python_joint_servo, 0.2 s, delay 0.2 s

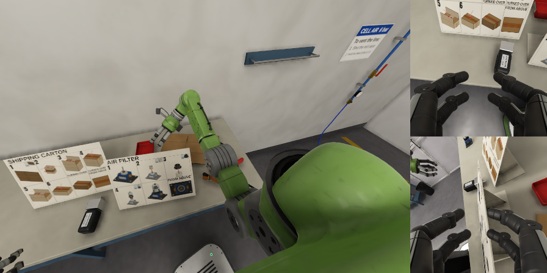R joints 8 19 67 24 107 -140 101, 600 -74 334, -1 77 -64, 80 -38 -47, 33, tips 18 -28 146, 18 20 145, -18 20 145, -18 -20 145. L joints 57 -32 92 48 71 -111 65, 440 489 232, 61 -10 -79, -17 -98 0, 36, tips 18 29 146, 18 -23 146, -18 -23 146, -18 23 146. Torso joints 836. Base. Head -31 46. Camera 102 -41 824, 59 -36 -72, -52 -85 0
right.servo_j([0.134, 0.336, 1.162, 0.418, 1.871, -2.441, 1.771])
right.gripper.move(0.033)
right.move_thumb(0.018, -0.028, 0.146)
right.move_index(0.018, 0.020, 0.145)
right.move_middle(-0.018, 0.020, 0.145)
right.move_ring(-0.018, -0.020, 0.145)
left.servo_j([0.998, -0.551, 1.610, 0.837, 1.235, -1.939, 1.136])
left.gripper.move(0.036)
left.move_thumb(0.018, 0.029, 0.146)
left.move_index(0.018, -0.023, 0.146)
left.move_middle(-0.018, -0.023, 0.146)
left.move_ring(-0.018, 0.023, 0.146)
torso.move(0.836)
base.move(0.000, 0.000, 0.000)
head.move(-0.549, 0.801)

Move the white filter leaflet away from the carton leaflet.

right.servo_j([0.125, 0.448, 1.006, 0.363, 1.876, -2.430, 1.676])
right.gripper.move(0.046)
right.move_thumb(0.018, -0.031, 0.147)
right.move_index(0.018, 0.030, 0.147)
right.move_middle(-0.018, 0.031, 0.147)
right.move_ring(-0.018, -0.031, 0.147)
left.servo_j([0.998, -0.552, 1.613, 0.836, 1.237, -1.942, 1.138])
left.gripper.move(0.040)
left.move_index(0.018, -0.029, 0.147)
left.move_middle(-0.018, -0.029, 0.147)
left.move_ring(-0.018, 0.028, 0.147)
torso.move(0.835)
